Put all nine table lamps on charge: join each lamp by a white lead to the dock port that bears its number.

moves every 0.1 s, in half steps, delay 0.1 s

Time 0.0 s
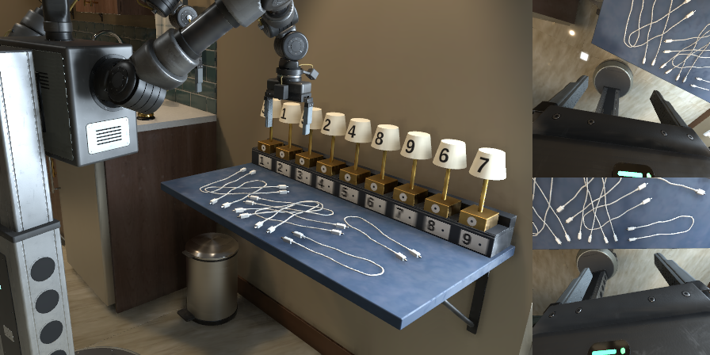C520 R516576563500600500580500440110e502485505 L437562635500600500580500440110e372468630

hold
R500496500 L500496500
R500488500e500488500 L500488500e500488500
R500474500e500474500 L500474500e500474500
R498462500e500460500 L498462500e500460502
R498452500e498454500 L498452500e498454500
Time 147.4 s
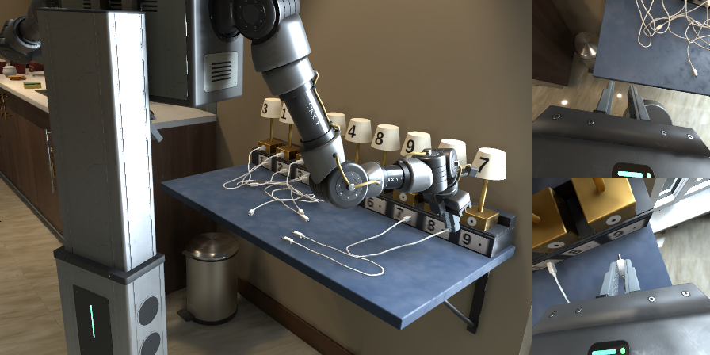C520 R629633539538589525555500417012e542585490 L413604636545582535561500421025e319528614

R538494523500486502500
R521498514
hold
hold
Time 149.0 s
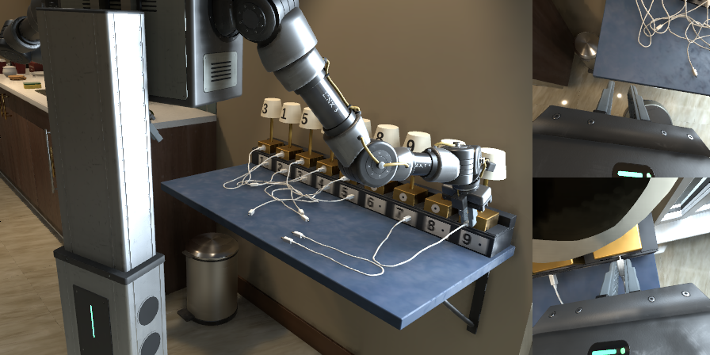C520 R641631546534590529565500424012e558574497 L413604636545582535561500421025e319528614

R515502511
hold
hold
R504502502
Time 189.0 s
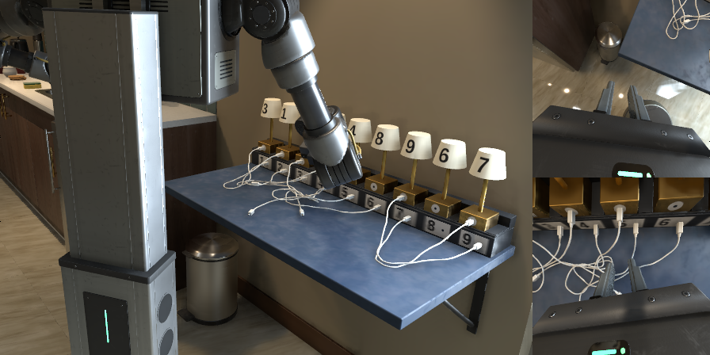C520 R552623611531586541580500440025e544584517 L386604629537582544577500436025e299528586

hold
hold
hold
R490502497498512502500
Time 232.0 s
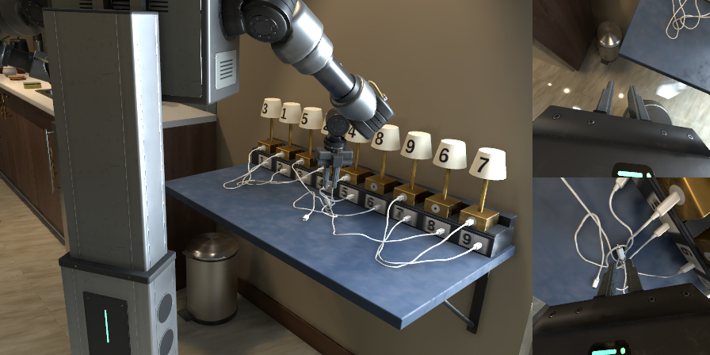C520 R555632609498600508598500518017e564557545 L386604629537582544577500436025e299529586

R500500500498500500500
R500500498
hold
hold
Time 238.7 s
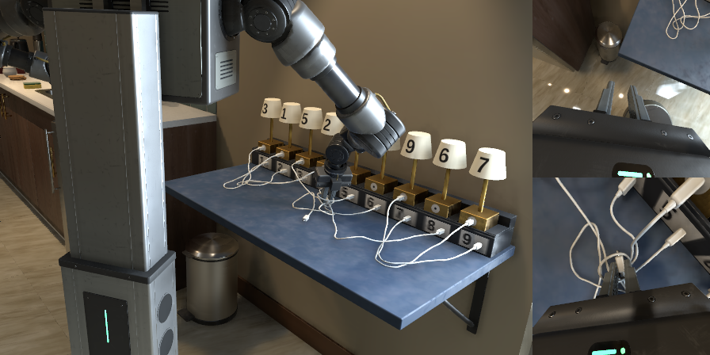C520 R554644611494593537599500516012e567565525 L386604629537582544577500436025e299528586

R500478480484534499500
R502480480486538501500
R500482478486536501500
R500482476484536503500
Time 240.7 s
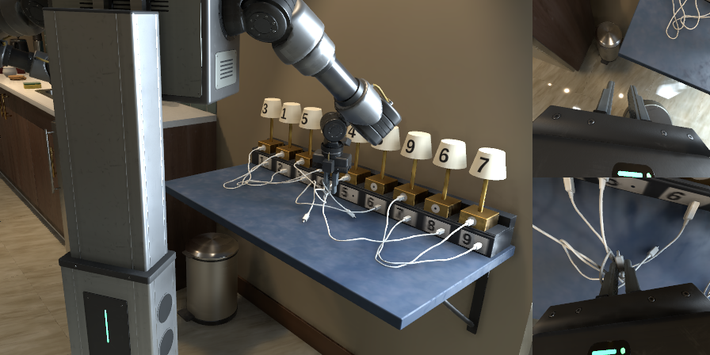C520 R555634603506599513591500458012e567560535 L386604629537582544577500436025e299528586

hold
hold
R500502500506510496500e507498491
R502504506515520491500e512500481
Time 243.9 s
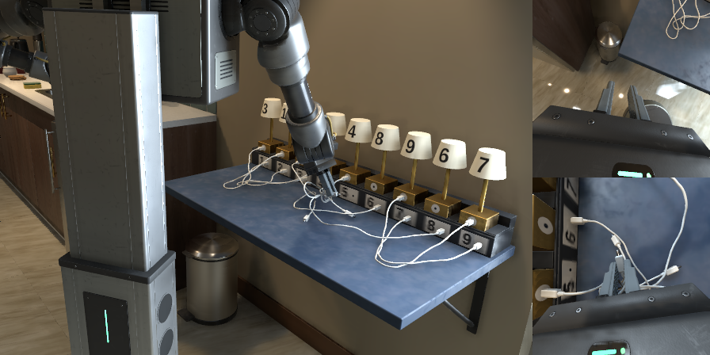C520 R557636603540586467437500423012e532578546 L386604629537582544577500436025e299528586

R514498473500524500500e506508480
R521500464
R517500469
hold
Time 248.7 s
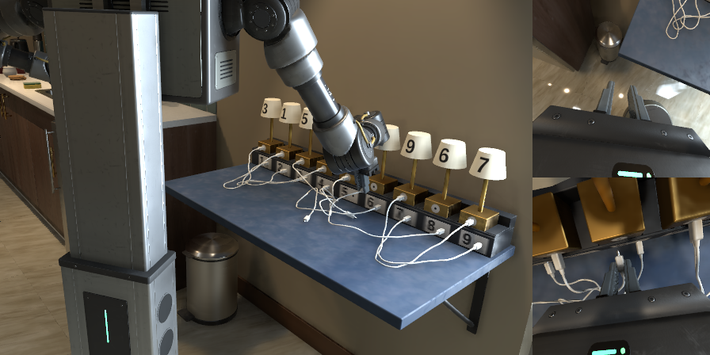C520 R582633605526594522565500424012e551578525 L386604629537582544577500436025e299528586

R518498503
R524498506
R523498508
R517500511
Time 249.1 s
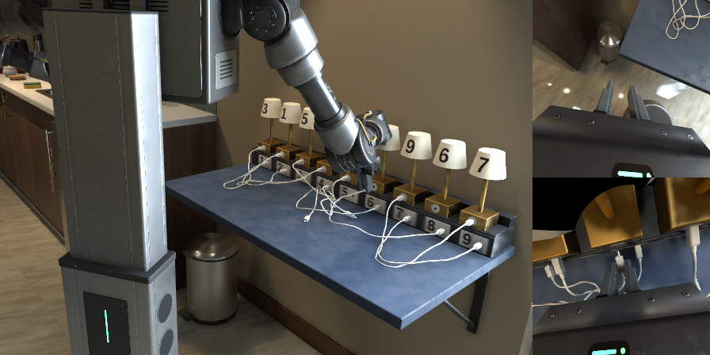C520 R584633606526594522565500424012e553576525 L386604629537582544577500436025e299528586

R517500513
R517502515
R521502518
R523504518
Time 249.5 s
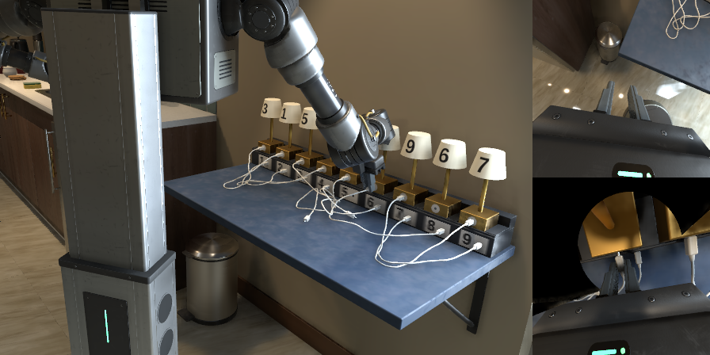C520 R587632608526594521565499424012e554574528 L385604629537582544577500436025e299528586

hold
hold
hold
R506502502
R498500496
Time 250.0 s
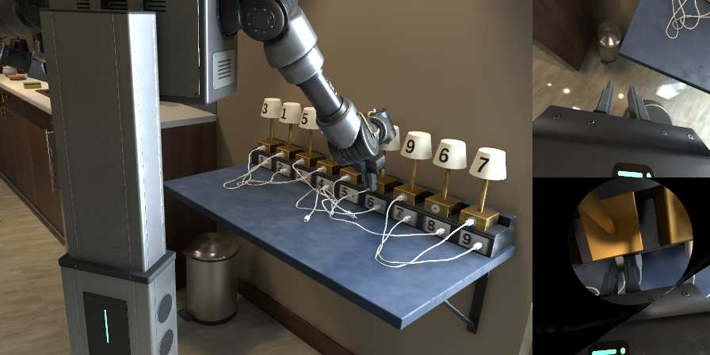C520 R588633608525595521565499424012e555574529 L385604628537582544577500436025e299528586

R496500496
hold
hold
R496500498
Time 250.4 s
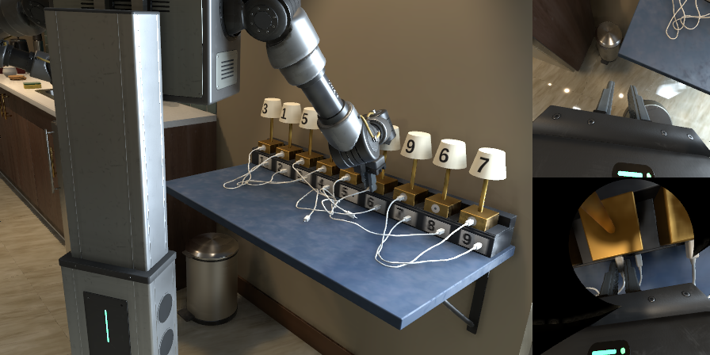C520 R588633608526594522565500424012e554575527 L386604629537582544577500436025e299528586

R498500500500500500513
hold
hold
R500500500
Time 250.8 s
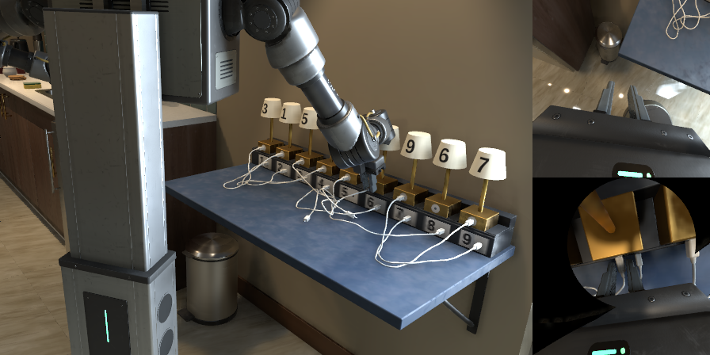C520 R587633608526594522565500424025e554575527 L386604629537582544577500436025e299528586

R498496500
R492476495
R483456493500502500500e481510513
R454456500502506498500e460520519
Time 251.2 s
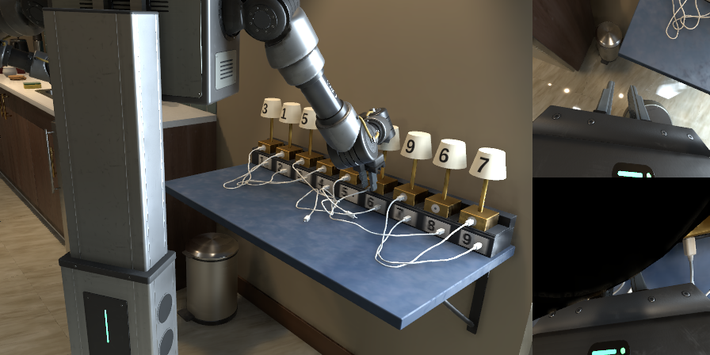C520 R586629607526594522564500423025e552576528 L386604629537582544577500436025e299528586

R425470512502508496500e442528521
R400492520502508496500e435532513
R394506524502508494500e448526504
R390514525504506494500e462520497
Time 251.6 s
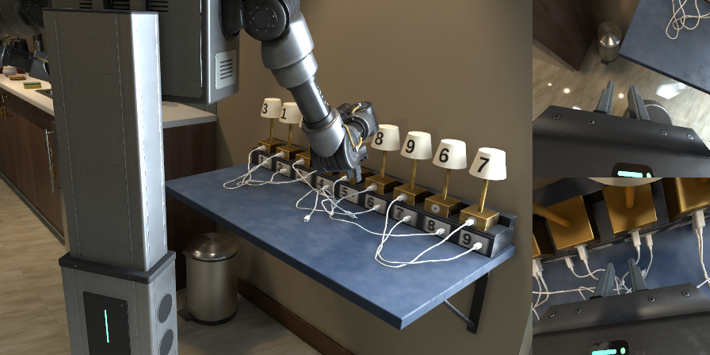C520 R571625610530593522561500421025e544580530 L386604629537582544577500436025e299528586

R392516523504506494500e476512500
R390516523504504494500
R390516525504504494500
R393518530504504494500
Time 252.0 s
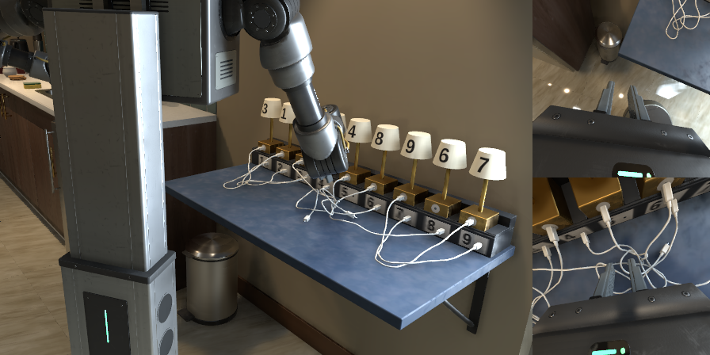C520 R547629616535590524557499418025e538583532 L386604629537582544577500436025e299528586

R403524532504506496500
R441534535
R479540534502502500500
R504530522
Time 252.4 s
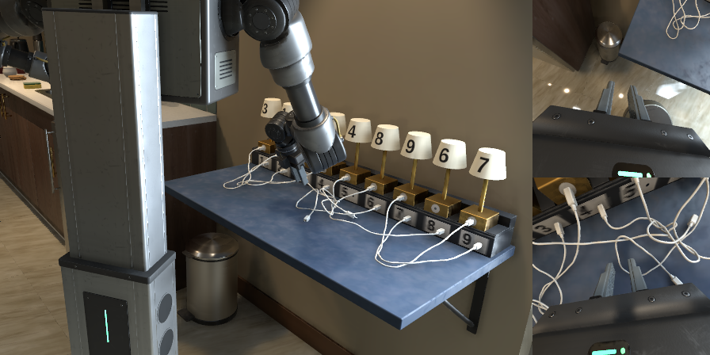C520 R534634621538589524555500416025e537581537 L385604629537582544577500436025e299528586

hold
hold
R500498500
hold
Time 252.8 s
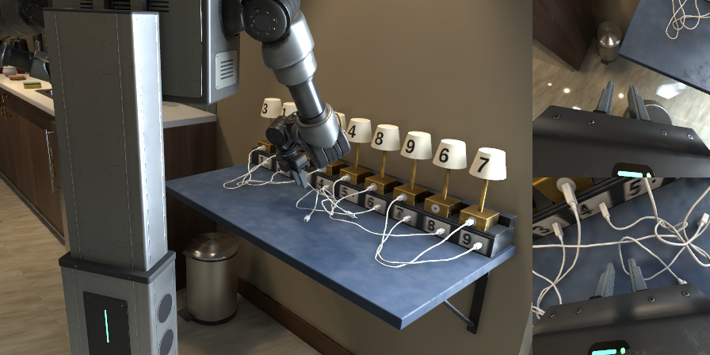C520 R535636623538589525555500416025e539578541 L386604629537582544577500436025e299528586

R507520507500500500495
R521558518
R530572521e521470536
R525550514
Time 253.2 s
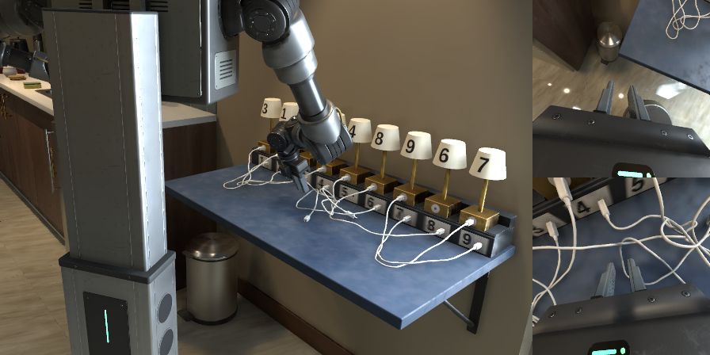C520 R537643626538589525555500416020e541576543 L386604629537582544577500436025e299528586

R511520507
R502506500
hold
hold
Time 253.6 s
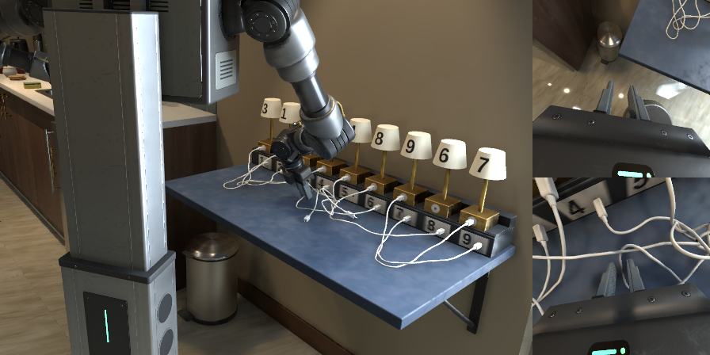C520 R539648627538589525555500416020e542574546 L386604629537582544577500436025e299528586

R500500500500500500480
hold
hold
hold
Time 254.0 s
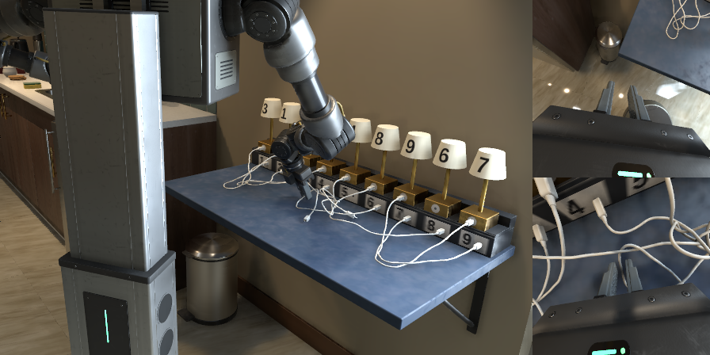C520 R539648627538589525555500416009e542574546 L386604629537582544577500436025e299528586

hold
hold
R494496496500494500500
R485488487500486500500
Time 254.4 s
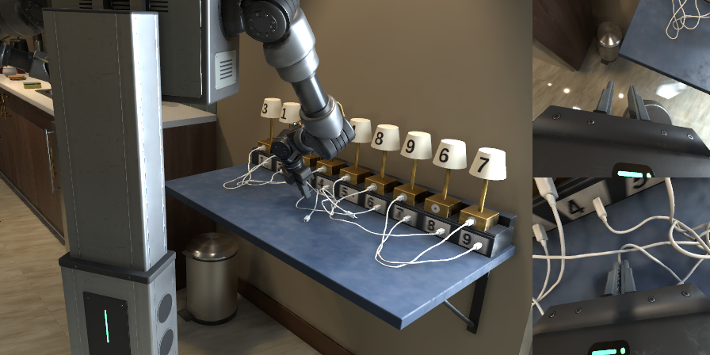C520 R539648627538589525555500417003e542574546 L386604629537582544577500436025e299528586

R476478476498478502500
R470472470498474502500
R469468465498470504500
R467472461498466504500
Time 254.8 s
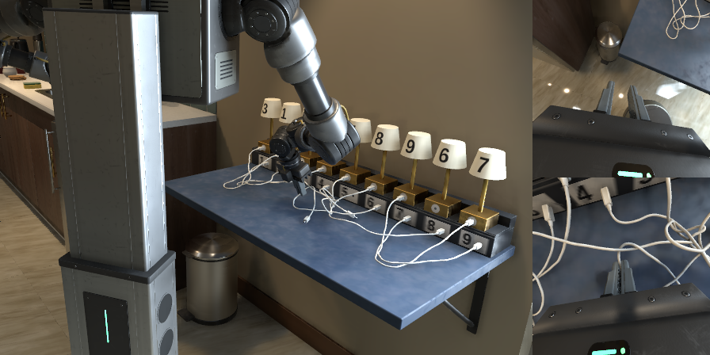C520 R534643622533590530567500426003e545575541 L386604629537582544577500436025e299528586

R469476457496464504500
R474486454496464502500e519504463
R480494452496464502500e527496464
R482500450496462502500
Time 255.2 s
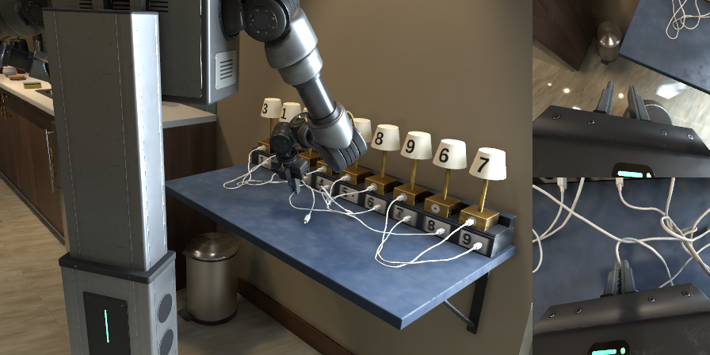C520 R528639614523591535583500444003e547577533 L386604629537582544577500436025e299529586

R482502450496462502500
R482502450496462502500
R484500455496466502500
R485502461496468502500
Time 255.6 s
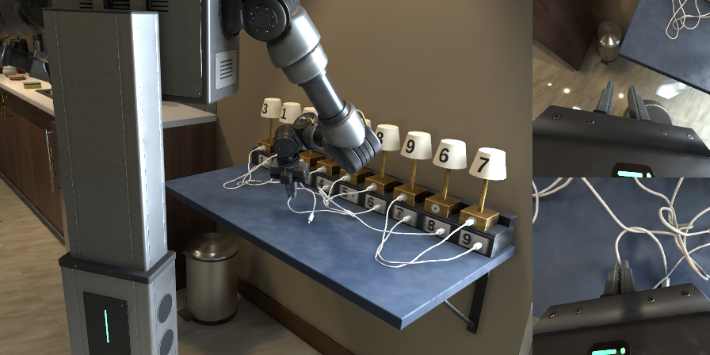C520 R525639604513592537594500467003e554575525 L386604629537582544577500436025e299528586

R490502469496476502500
hold
R498500496
hold
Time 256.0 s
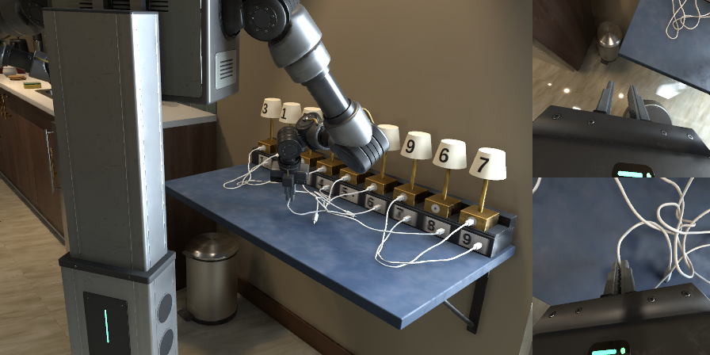C520 R523639599508593536598500480003e558574521 L386604629537582544577500436025e299528586

hold
hold
R495500482500494500500
R489502463500486500500
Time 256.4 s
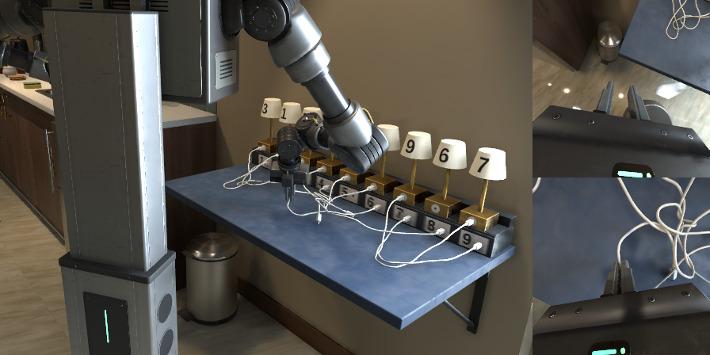C520 R523639599508593536598500480003e558574521 L386604629537582544577500436025e299528586

R484504449502480500500
R484504445502478500500
R483504442500478500500
R483504440500476500500e525484460
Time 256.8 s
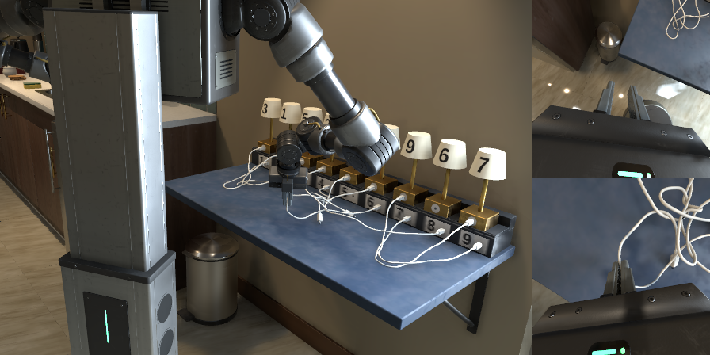C520 R520640589503593538600500493003e561572514 L386604629537582544577500436025e299528586

R483504442500478502500e525482460
R484504445500478502500
R484504449500480502500
R486504455500482500500
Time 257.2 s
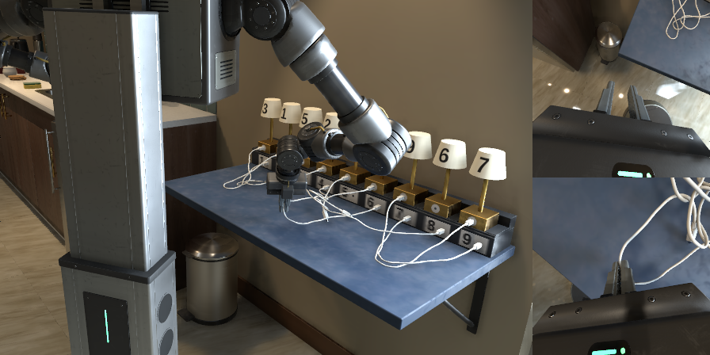C520 R516641577496593537600500510003e566569504 L386604629537582544577500436025e299528586

R490502473
hold
R500500498
hold
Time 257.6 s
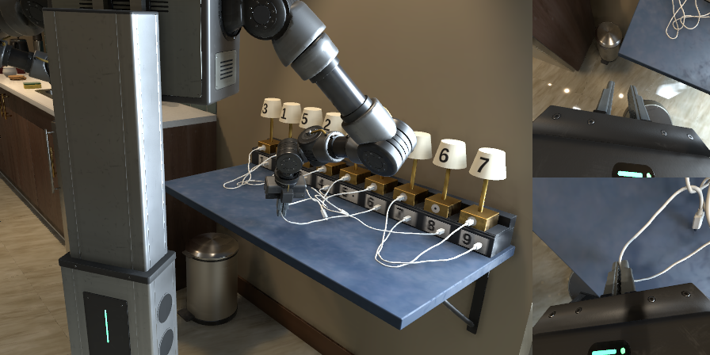C520 R515641574495593537599500514003e567568501 L386604629537582544577500436025e299528586

hold
hold
R503500486500494500500
R508500471500488500500
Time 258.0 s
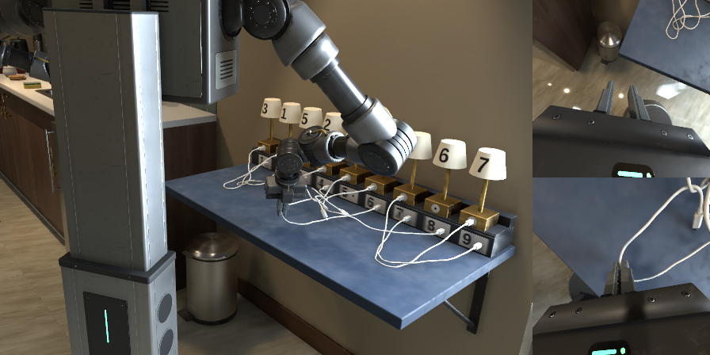C520 R516641573494593537599500515003e568568501 L386604629537582544577500436025e299528586

R513500459500486500500
R516498455500486500500
R518500453500484500500
R520500453500482500500
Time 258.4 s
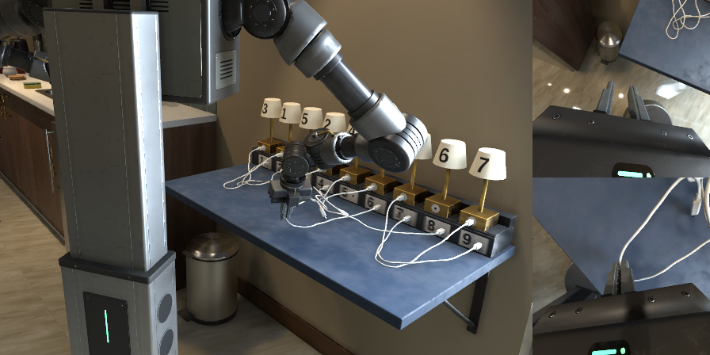C520 R518641566491593536597500523003e571564496 L386604629537582544577500436025e299528586

R522500454500484500500
R521500458500484500500
R519500459500486502500
R517500467500488502500
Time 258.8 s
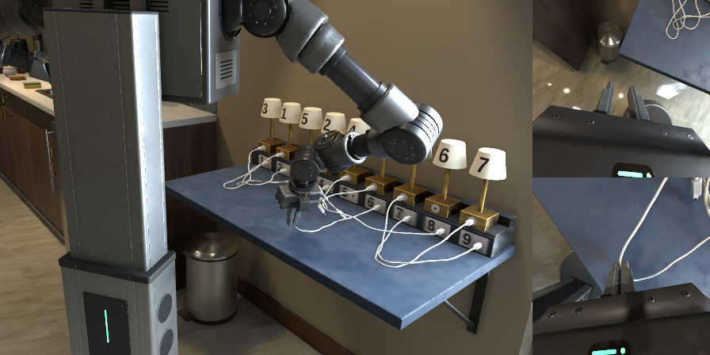C520 R523641557487593535594500535003e576556487 L386604629537582544577500436025e299528586

R510500479
hold
hold
hold
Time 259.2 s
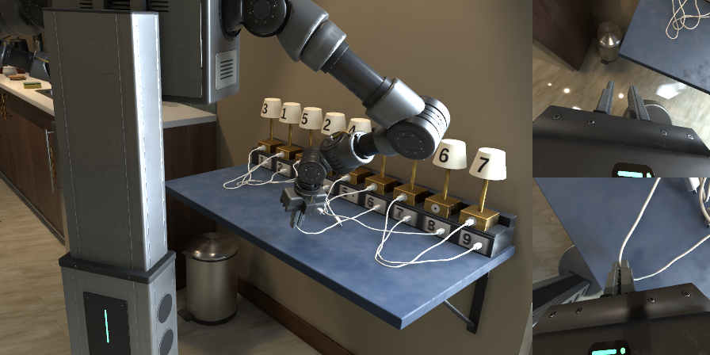C520 R524641554485593535593500538003e578554486 L386604629537582544577500436025e299528586

hold
hold
hold
hold
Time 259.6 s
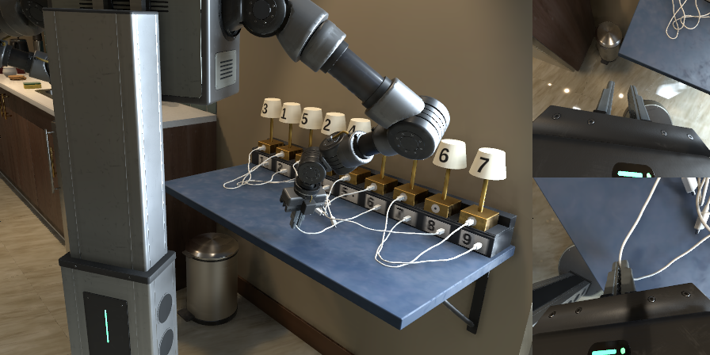C520 R524641554486593535593500538003e578554486 L386604629537582544577500436025e299528586

hold
R509500489500496500500
R518500479500492500500
R526500470500488500500
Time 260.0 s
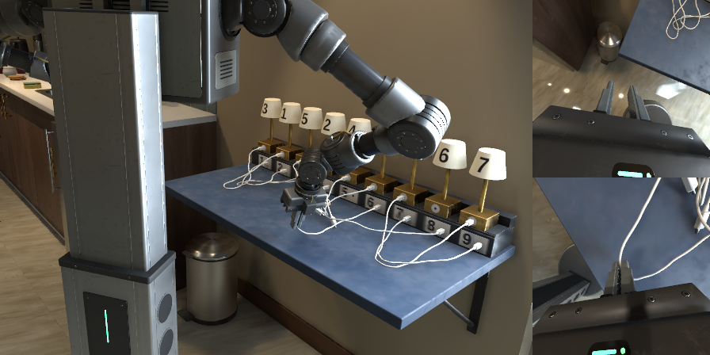C520 R525642553485593535592500539003e578553485 L386604629537582544577500436025e299528586

R526500470500488500500
R527502468500488500500
R525502468500490500500
R524500472500490500500
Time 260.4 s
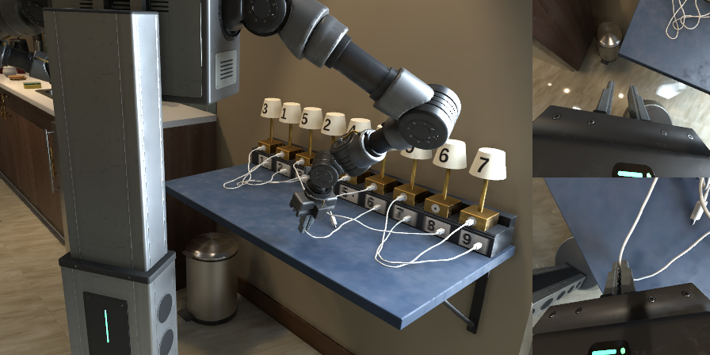C520 R531642547482593533588500547003e581546481 L386604629537582544577500436025e299528586

R520500476500492500500
R513500485500494500500
R504500494
hold
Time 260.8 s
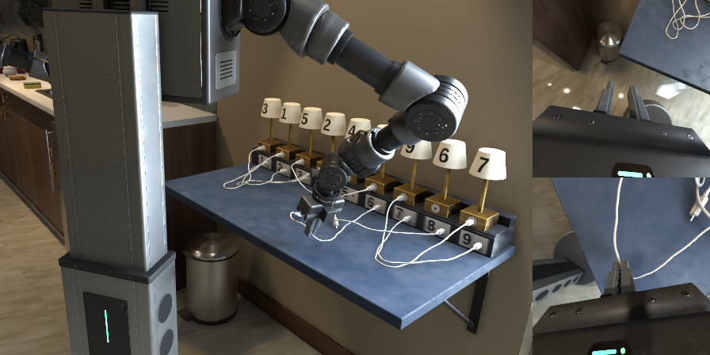C520 R533642543481592533586500551003e583542480 L386604629537582544577500436025e299528586

hold
hold
R502516504
R506530506
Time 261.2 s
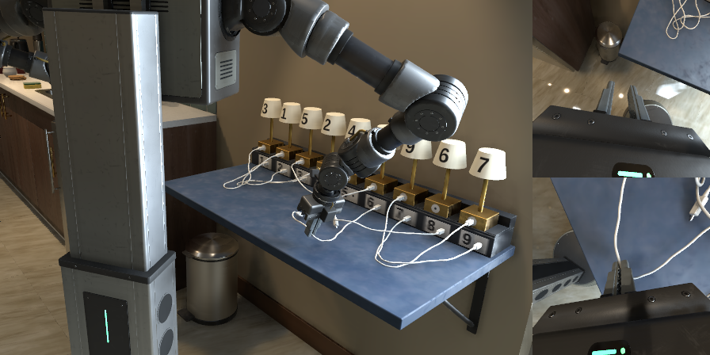C520 R534642543481593532586500551003e583542480 L386604629537582544577500436025e299528586

R505540508
R505534508
R504522504
R502508502
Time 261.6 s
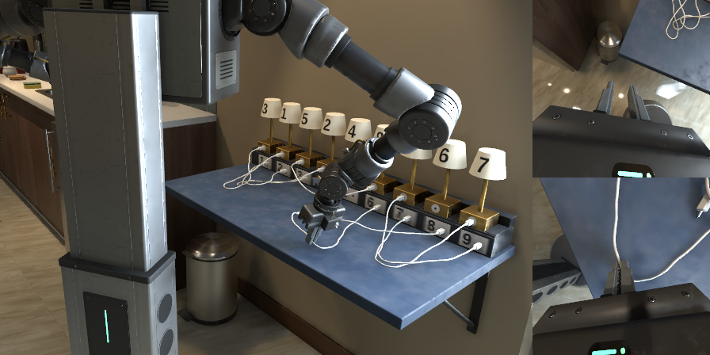C520 R535649545481593532586500551003e581547481 L386604629537582544577500436025e299528586

hold
hold
hold
R498500498
R498500498500500500522
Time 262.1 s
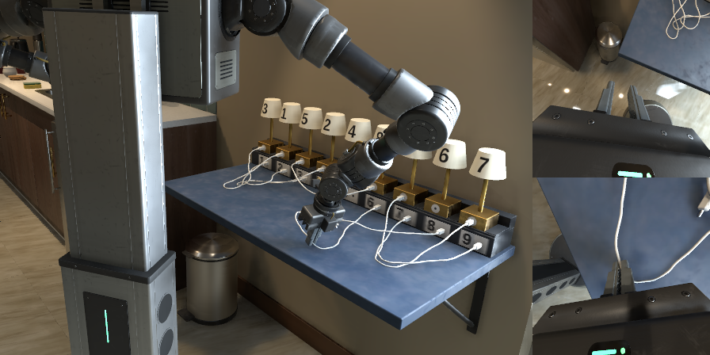C520 R535649545481593533586500551003e580548481 L386604629537582544577500436025e299528586

hold
hold
hold
hold
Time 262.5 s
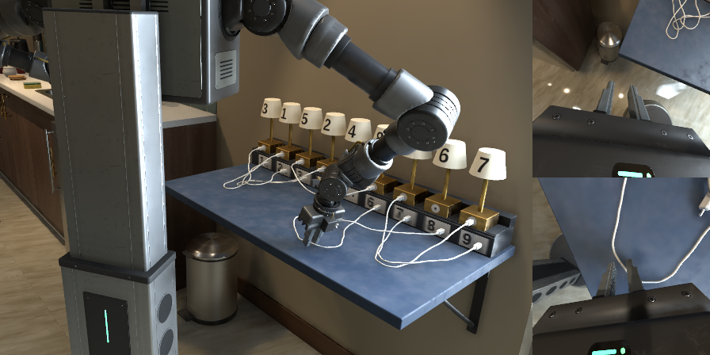C520 R534649545481593532586500551025e580548481 L386604629537582544577500436025e299528586

hold
R500498500
R502478500500504500500
R506458504500510500500
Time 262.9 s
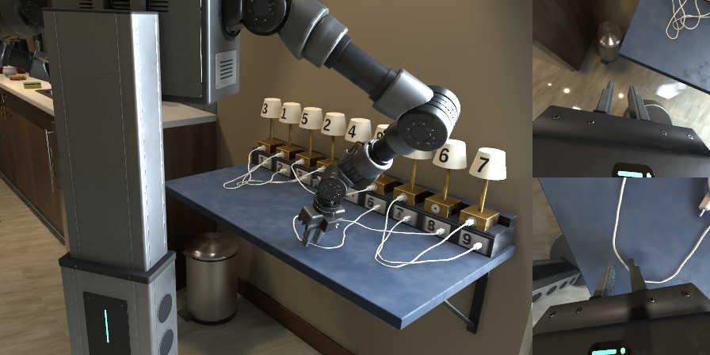C520 R534649545481593532586500551025e580548481 L386604629537582544577500436025e299528586

R504456526502520500500
R500468552504530500500
R498482574504536500500e492528529
R498488580504538502500
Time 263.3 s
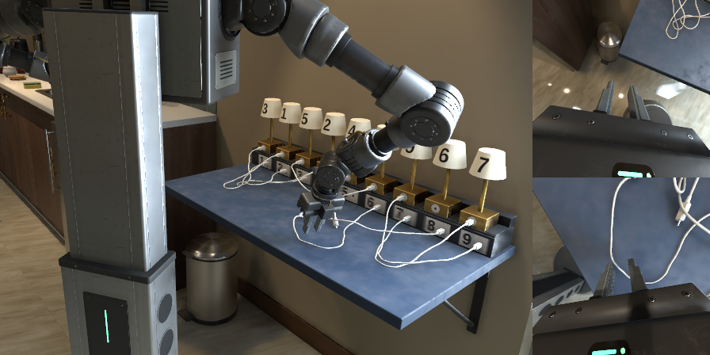C520 R535642551486592537593500537025e582545481 L386604629537582544577500436025e299528586

R495490584504538502500
R495492582504538500500
R495492582504538500500
R496490580506538500500
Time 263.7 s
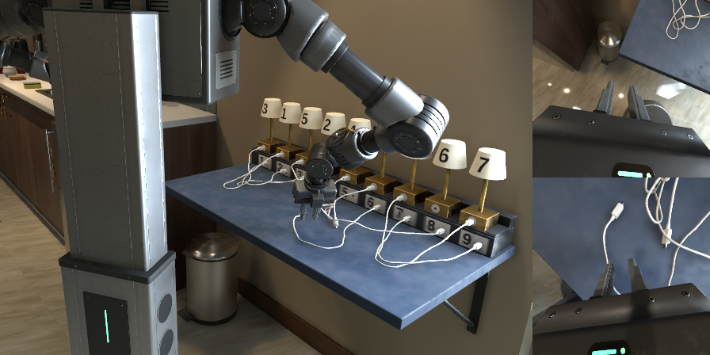C520 R534640567495591541599500511025e578554489 L386604629537582544577500436025e299528586

R496490578506538500500
R496494574504536498500
R499504568502528498500
R500514552502520498500
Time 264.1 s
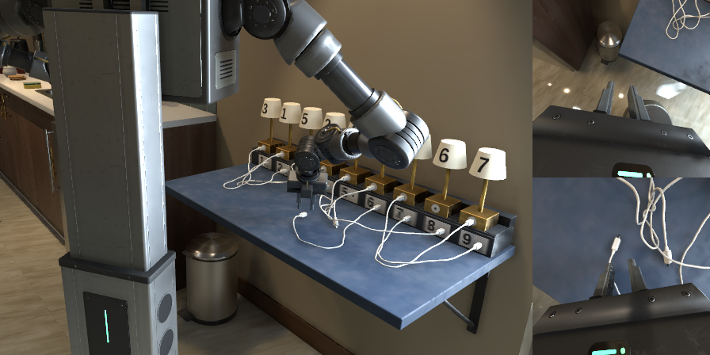C520 R534639584507589544599500484025e570565501 L386604629537582544577500436025e299528586

R502512530
R499504512502504500500
hold
hold
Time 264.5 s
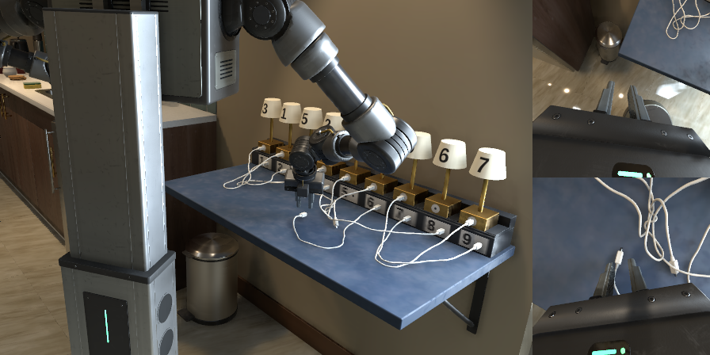C520 R534640588509589545598500479025e568568503 L386604629537582544577500436025e299528586

hold
R500506504500516500500
R497512508500532500500e475524512
R495514510500542500500e465532517
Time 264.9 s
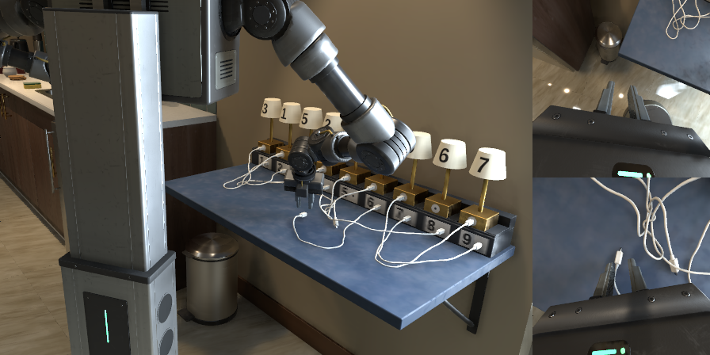C520 R534641589512589544596500473025e567568503 L386604629537582544577500436025e299528586

R495514512500542500500e463532517
R495514512500542500500e459532517
R495516512500540500500e460528519
R501524512500536500500e468522524
